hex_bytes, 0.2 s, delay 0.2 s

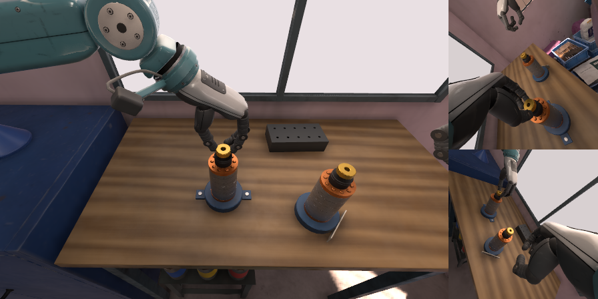R 288 191 138, 0 100 0, -49 0 87, 5, tips 18 33 106, 18 62 107, 6 43 74. L -2 252 252, 0 100 1, -99 0 -12, 15, tips 13 -30 124, 21 -64 126, 4 -56 123. Base. Head 1 46. Camera 1266, 0 72 69, 100 0 0

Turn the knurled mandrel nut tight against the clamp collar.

800800800800800800F308008008008008008008008008007FF7F57FE7FC815A68FFF800800800800800800800800800800800800800800
